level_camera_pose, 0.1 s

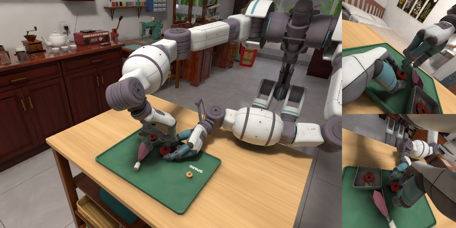R -24 477 615, -3 100 2, 92 2 39, 29, tips 22 23 153, 22 92 154, 9 54 92. L 5 529 633, -89 45 -11, -12 1 99, 20, tips 25 -30 153, 23 -84 155, 9 -56 78. Camera 548, 2 50 87, 100 -3 0
R494619404497600502592502539029t500500500i500500500m500500500 L501632408411545489488501599020t500500500i500500500m500500500

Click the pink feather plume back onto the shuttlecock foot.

R489620401499600490596503528029i500501500 L501634408412546490488500599005t503452480i508547478
